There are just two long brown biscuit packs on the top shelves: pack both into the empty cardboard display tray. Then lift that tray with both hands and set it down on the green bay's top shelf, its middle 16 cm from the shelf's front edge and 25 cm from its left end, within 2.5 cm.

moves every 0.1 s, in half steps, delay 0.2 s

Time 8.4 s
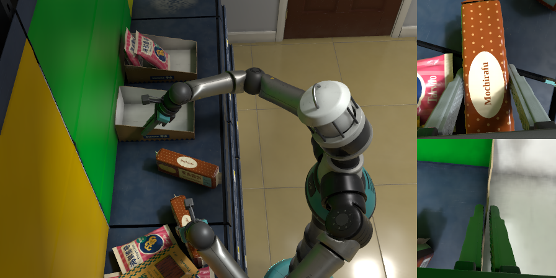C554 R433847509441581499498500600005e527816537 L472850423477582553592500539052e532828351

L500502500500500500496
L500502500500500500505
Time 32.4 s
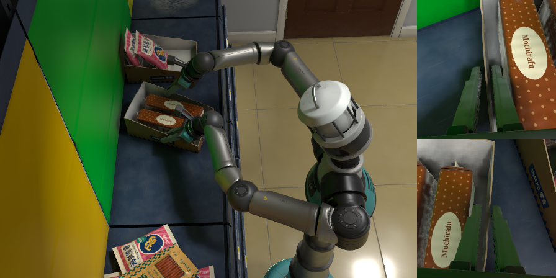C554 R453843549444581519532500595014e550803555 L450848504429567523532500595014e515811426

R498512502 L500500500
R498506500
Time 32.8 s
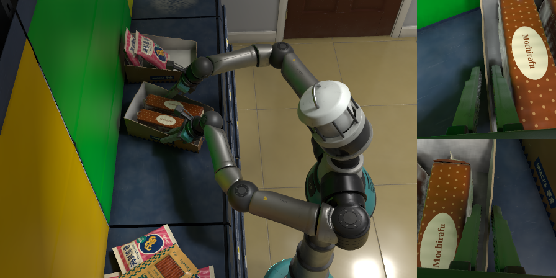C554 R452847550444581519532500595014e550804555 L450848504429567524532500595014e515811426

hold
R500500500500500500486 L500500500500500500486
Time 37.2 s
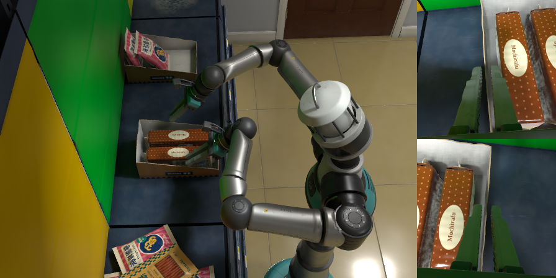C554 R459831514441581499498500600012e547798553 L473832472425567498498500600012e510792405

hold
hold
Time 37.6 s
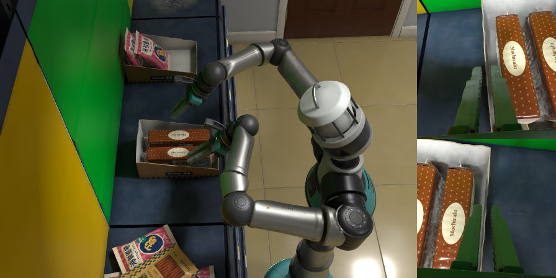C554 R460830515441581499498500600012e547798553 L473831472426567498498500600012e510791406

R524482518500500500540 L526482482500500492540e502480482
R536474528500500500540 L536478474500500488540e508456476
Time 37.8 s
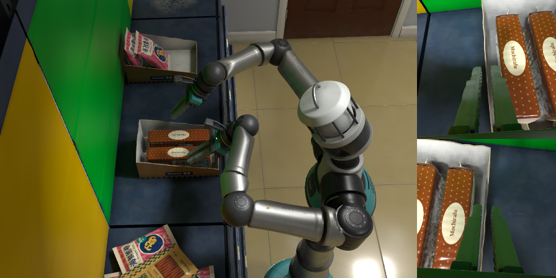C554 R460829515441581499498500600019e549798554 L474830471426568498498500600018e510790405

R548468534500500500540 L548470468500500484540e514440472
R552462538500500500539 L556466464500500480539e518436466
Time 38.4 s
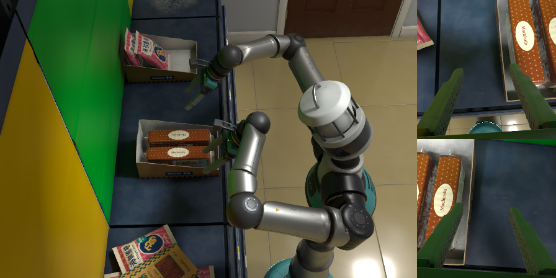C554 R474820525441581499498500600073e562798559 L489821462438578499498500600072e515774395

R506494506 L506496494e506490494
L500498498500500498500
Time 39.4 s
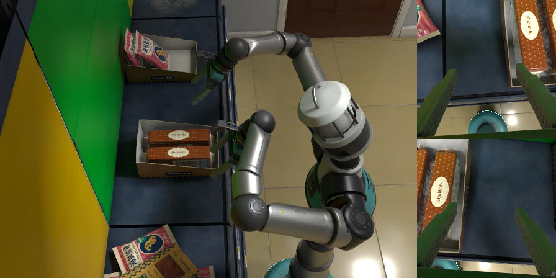C554 R477817527441581499498500600080e564798559 L492819459441581499498500600080e516772393

hold
hold
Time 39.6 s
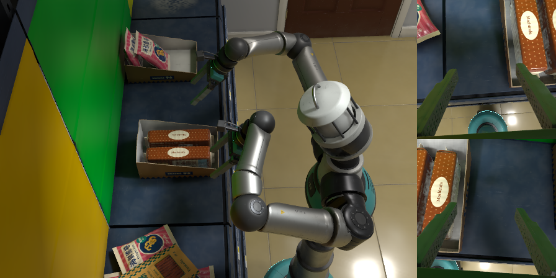C554 R477817527441581499498500600080e564798559 L492819459441581499498500600080e516772393

hold
hold
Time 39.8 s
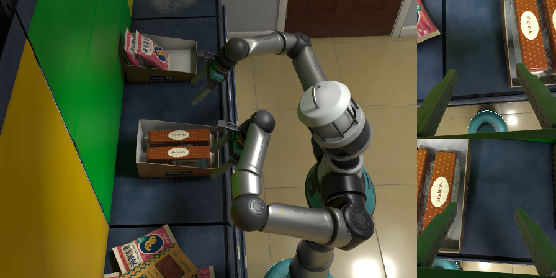C554 R477817527441581499498500600080e564798559 L492819459441581499498500600080e516772393

done
